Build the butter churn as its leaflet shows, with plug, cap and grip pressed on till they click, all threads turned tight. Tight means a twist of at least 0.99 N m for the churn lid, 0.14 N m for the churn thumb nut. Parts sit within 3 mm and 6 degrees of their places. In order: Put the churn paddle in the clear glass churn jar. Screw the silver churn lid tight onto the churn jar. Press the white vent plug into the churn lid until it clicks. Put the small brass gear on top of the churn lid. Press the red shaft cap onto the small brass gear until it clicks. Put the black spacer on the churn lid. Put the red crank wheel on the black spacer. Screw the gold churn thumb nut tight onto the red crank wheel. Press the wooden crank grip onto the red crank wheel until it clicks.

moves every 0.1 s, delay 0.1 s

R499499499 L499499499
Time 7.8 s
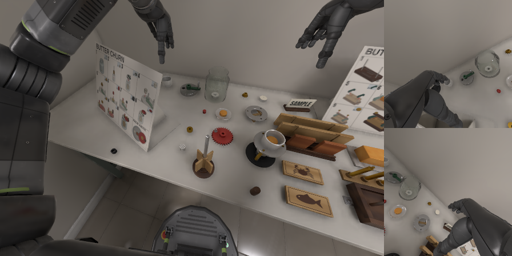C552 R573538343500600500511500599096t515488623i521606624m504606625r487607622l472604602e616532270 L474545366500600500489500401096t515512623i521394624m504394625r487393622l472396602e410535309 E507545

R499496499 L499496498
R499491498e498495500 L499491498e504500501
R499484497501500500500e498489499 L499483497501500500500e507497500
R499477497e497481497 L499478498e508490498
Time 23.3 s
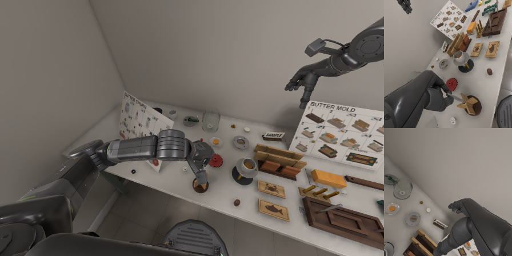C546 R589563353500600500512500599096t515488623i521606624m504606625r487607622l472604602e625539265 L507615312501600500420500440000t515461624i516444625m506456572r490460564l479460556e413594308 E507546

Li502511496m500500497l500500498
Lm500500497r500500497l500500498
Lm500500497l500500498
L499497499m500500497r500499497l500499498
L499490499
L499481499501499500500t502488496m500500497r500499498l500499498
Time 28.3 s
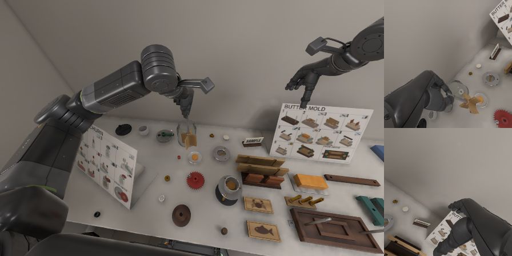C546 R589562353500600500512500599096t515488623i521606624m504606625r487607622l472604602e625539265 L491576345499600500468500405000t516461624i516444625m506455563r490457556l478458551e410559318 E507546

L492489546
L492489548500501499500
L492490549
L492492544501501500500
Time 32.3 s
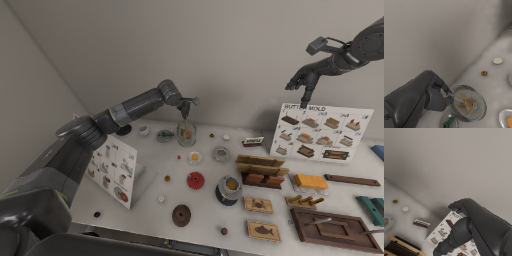C546 R589562353500600500512500599096t515488623i521606624m504606625r487607622l472604602e625539265 L487612381500600500466500406000t515461624i517444625m506455563r490457556l478458551e412576315 E507546

L499505499
L499505499
L499505499
L499503499
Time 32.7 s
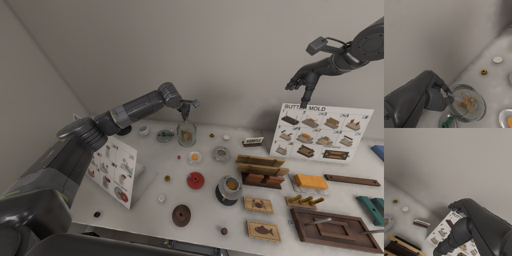C546 R589562353500600500512500599096t515488623i521606624m504606625r487607622l472604602e625539265 L487615381500600500466500406000t515461624i517444625m506455563r490457556l478458551e412577315 E507546

L499498499
hold
hold
hold
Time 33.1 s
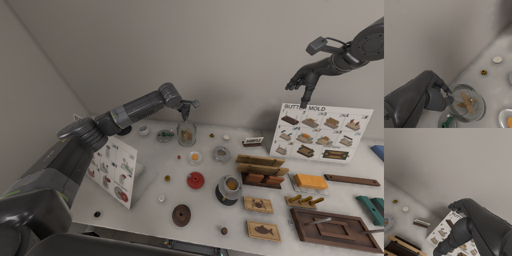C546 R589562353500600500512500599096t515488623i521606624m504606625r487607622l472604602e625539265 L487614381500600500466500406000t515461624i517444625m506455563r490457556l478458551e412577315 E507546

hold
hold
L499500499t502490497i501510497
Lt501496499i501504499
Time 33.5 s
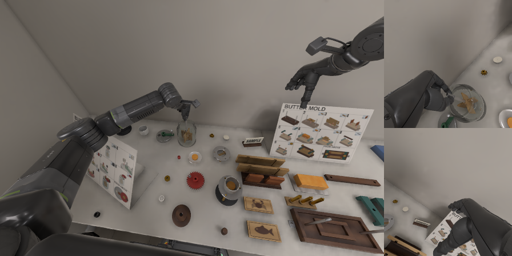C546 R589562353500600500512500599096t515488623i521606624m504606625r487607622l472604602e625539265 L487614381500600500466500406000t515461624i517444625m506455563r490457556l478458551e412577315 E507546

Lt500501500i500499500
Lt500501500
Lt500501500i500498500
Lt500502500i500498500
Lt500505500i499495500m500500501
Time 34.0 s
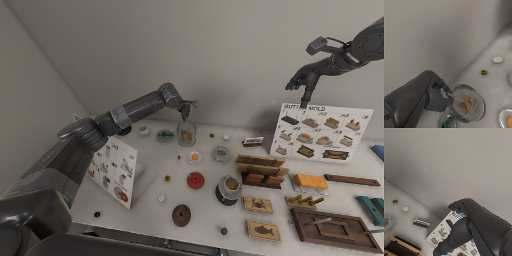C546 R589562353500600500512500599096t515488623i521606624m504606625r487607622l472604602e625539265 L487615381500600500466500406000t515463625i517442626m506455563r490457556l478458551e412577315 E507546

Lt500509500i499492500m500500502r500503503l500501501
Li499494500m500501507r500502506l501502505
Lm500501504r500501505l501503505
Li499500500m500501507r500500503l501502506
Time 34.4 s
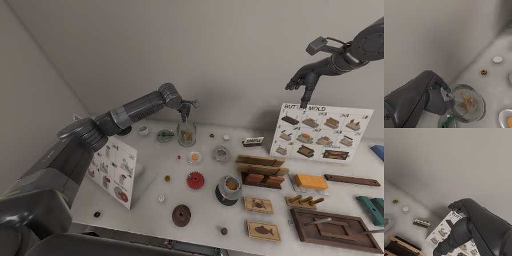C546 R589562353500600500512500599096t515488623i521606624m504606625r487607622l472604602e625539265 L487615381500600500466500406010t515470625i516435626m506455565r490460559l478459552e412577315 E507546

Lm500500505r500500502l500500503
Lm500500505r500500502l500500503
Lr500500502
Lm500500502r500500502
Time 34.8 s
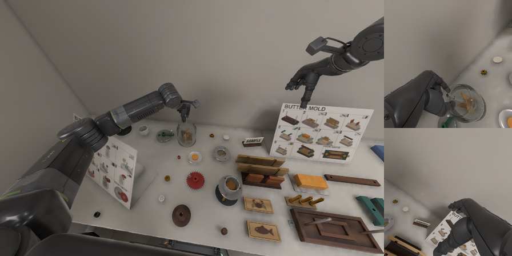C546 R589562353500600500512500599096t515488623i521606624m504606625r487607622l472604602e625539265 L487615381500600500466500406011t515472625i515435626m506456573r490460563l478461558e412577315 E507546

Lr500500502l501500501
L498498499r500500502
L498490499
L499481499
L500477499
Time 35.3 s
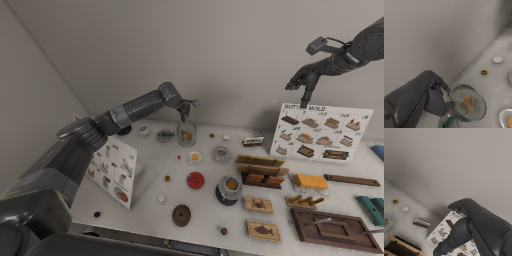C546 R589562353500600500512500599096t515488623i521606624m504606625r487607622l472604602e625539265 L487611381500600500466500406011t515472625i515435626m506457574r490460566l479461559e412576315 E507546

L500480499
L499486499
hold
hold
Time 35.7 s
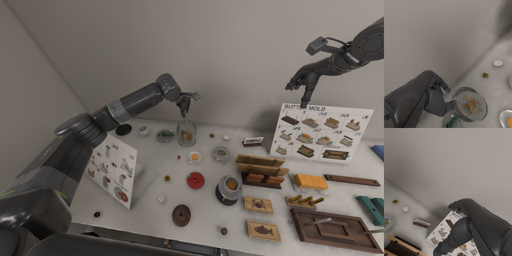C546 R589562353500600500512500599096t515488623i521606624m504606625r487607622l472604602e625539265 L487606381500600500466500406011t515472625i515435626m506457574r490460566l479461559e413573316 E507546

hold
Li500499500
Lt500507501i500490502m499500508
Lt500520502i502477502m499494527
Lt500533500i505468500m497462547
Lt500532497i505472497m501448541
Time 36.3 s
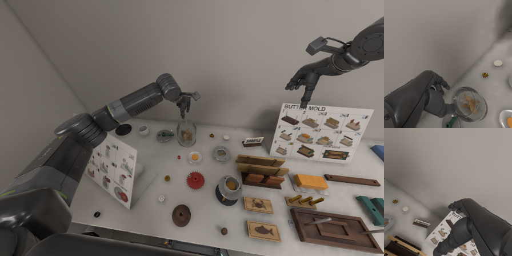C546 R589562353500600500512500599096t515488623i521606624m504606625r487607622l472604602e625539265 L487606381500600500466500406045t515491627i519412628m505449604r490460566l479461559e413573316 E507546

Lt500521496i503482496m502451521
Li504492498m500469504
Lm500484500
hold
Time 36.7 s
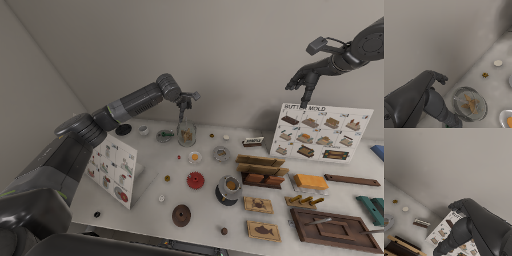C546 R589562353500600500512500599096t515488623i521606624m504606625r487607622l472604602e625539265 L487606381500600500466500406096t515511623i523395625m506399626r490460566l479461559e413573316 E507546

L499498498t500494501i500503501m500501499
L496491491500499500500t500488501i500509501m500509499
L493482480500498500500t500485501i500514501m500512500
L489471468500496500500t500487500i500512500m500513500
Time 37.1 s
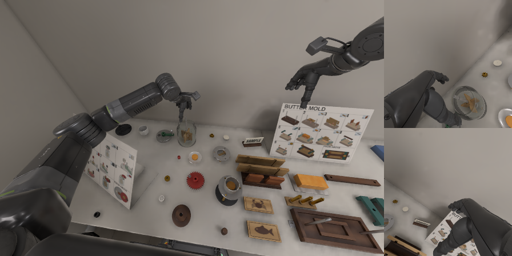C546 R589562353500600500512500599096t515488623i521606624m504606625r487607622l472604602e625539265 L486603377500600500467500406082t515500624i524404626m506402625r490460566l479461559e410573316 E507546

L487464460500494500500t500488500i500510499m500513500
L485459456500493500500t500486500i500511500m500512500e481482495
L485459454500494500500t500491500i500512500m500512500
L485459455500494500500t500495500i500506500m500505500
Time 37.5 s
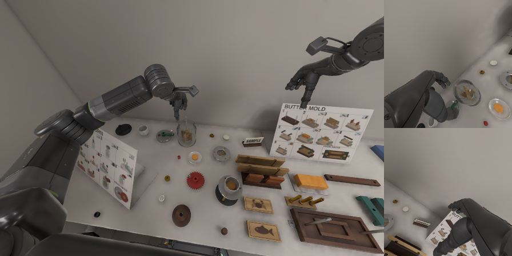C546 R589562353500600500512500599096t515488623i521606624m504606625r487607622l472604602e625539265 L482591363500600500474500403055t515487624i524416625m506416625r490460566l479461559e405569314 E507546

L486459455499494500500t500498500i500505500m500505500
L486460455499493500500t501494500i500503500e491473498
L485460455499493500500t500501500i500501500m500501500e487460495
L483460454499492500500t500494499i500504499m500503499e484449490
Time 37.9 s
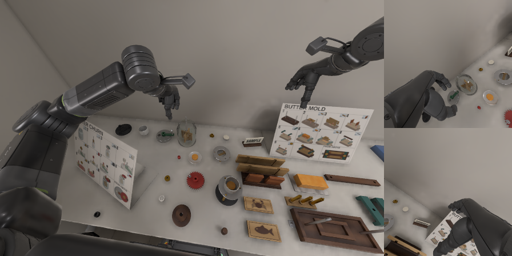C546 R589562353500600500512500599096t515488623i521606624m504606625r487607622l472604602e625539265 L476573344500600501484501401043t515481624i523423625m506422625r490460566l479461559e399556312 E507546

L480463455499491500500t500501500i500501500m500501500e482447485
L477487474499490501500t500501500e478460480
L476514500499488500500e478481480
L479536522499489500500i500499500e482506487
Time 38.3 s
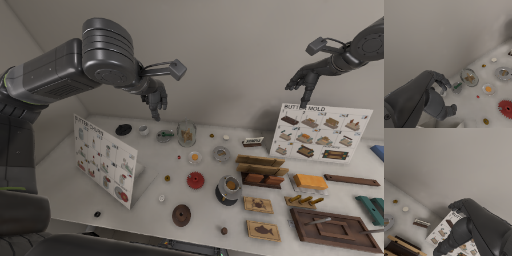C546 R589562353500600500512500599096t515488623i521606624m504606625r487607622l472604602e625539266 L468568334500600500497500400043t515482624i523424625m506423625r490460566l479461559e391541306 E507546

L484544532500491500500e490519495
L487547536500493500500
L488547536500494500500
L488546535500494500500
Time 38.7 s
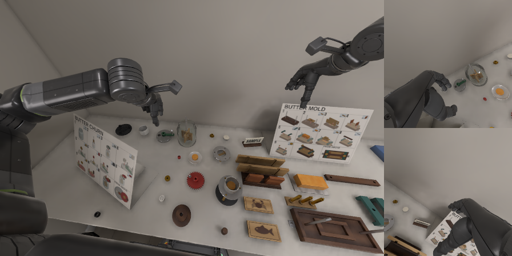C546 R589562353500600500512500599096t515488623i521606624m504606625r487607622l472604602e625539265 L462586347500600499508499400044t515483624i524424625m506423625r490460566l479461559e388549304 E507546

L488546535501493500500
L489547535501493500500
L489546536501494500500
L489546536501494500500
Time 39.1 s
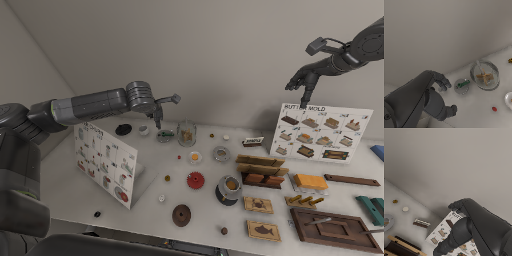C546 R589562353500600500512500599096t515488623i521606624m504606625r487607622l472604602e625539265 L458605361500600499517499401044t515483624i524423625m506423625r490460566l479461559e389559305 E507546

L489546536501494500500
L489546536501493500500
L489546536501493500500
L489545535501494499500
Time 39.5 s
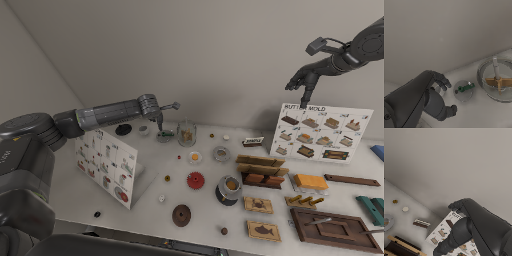C546 R589562353500600500512500599096t515488623i521606624m504606625r487607622l472604602e625539265 L454622374500600499525499403044t515483624i524423625m506423625r490460566l479461559e392565307 E507546

L490543534501494499500
L492534527501495500500e518514508
L495524519501496500500e515509507
L497511511
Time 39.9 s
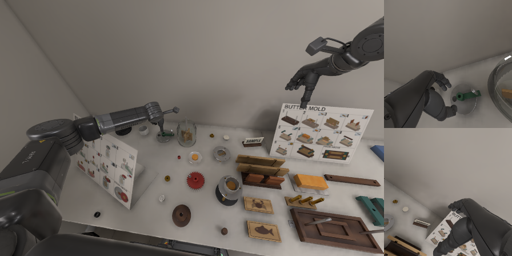C546 R589562353500600500512500599096t515488623i521606624m504606625r487607622l472604602e626539265 L450639387500600499533499405044t515483624i524423625m506423625r490460566l479461559e400573310 E507546

hold
L500499500
hold
hold
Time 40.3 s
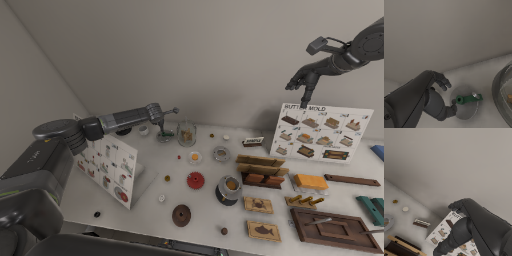C546 R589562353500600500512500599096t515488623i521606624m504606625r487607622l472604602e625539265 L449640388500600500533500406044t515483624i524423625m506423625r490460566l479461559e401574311 E507546

hold
hold
L500499499
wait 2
L501509499
L501520498
L501527498
